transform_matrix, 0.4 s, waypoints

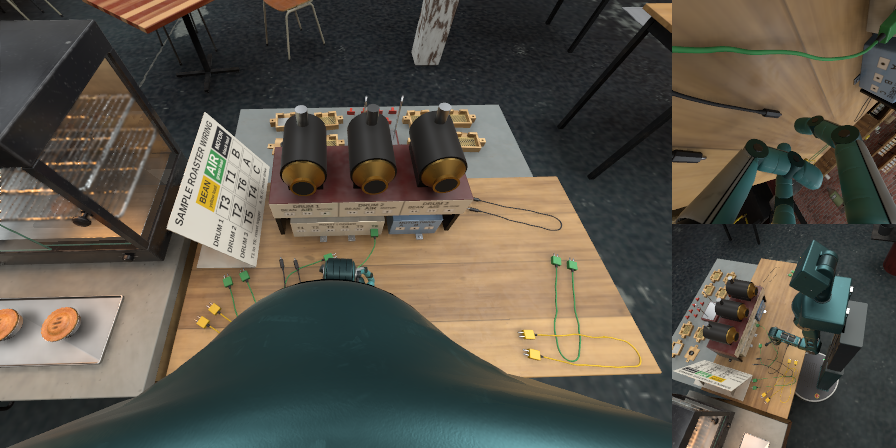R 327 -114 56, 18 -62 -76, 21 -73 65, 34, tips 0 29 107, 20 12 152, -20 11 153. Base. Head -3 60. Camera 96 -3 852, 50 -2 -87, -5 -100 0
matrix: 0.962 0.206 0.178 0.327 0.272 -0.733 -0.623 -0.114 0.002 0.648 -0.761 0.056; gripper: 0.034; thumb: 0.000 0.029 0.107; index: 0.020 0.012 0.152; middle: -0.020 0.011 0.153
base: 0.000 0.000 0.000
head: -0.050 1.052

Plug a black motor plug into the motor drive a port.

matrix: 0.970 0.179 0.165 0.325 0.243 -0.722 -0.647 -0.111 0.003 0.668 -0.744 0.009; thumb: 0.000 0.030 0.106; index: 0.020 0.011 0.153; middle: -0.020 0.012 0.153
